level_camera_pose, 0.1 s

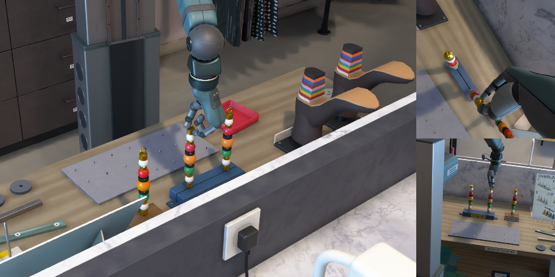R -1 848 1363, -50 80 35, 65 61 -45, 1, tips 10 34 123, 16 58 124, 7 43 68. Base. Camera 1048, 2 54 84, 100 -4 0
R500712591450580535565561455001t500500500i500500500m500500500 B500500500

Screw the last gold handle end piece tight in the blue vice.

R499712590475580554534560428000t505505499i500499500
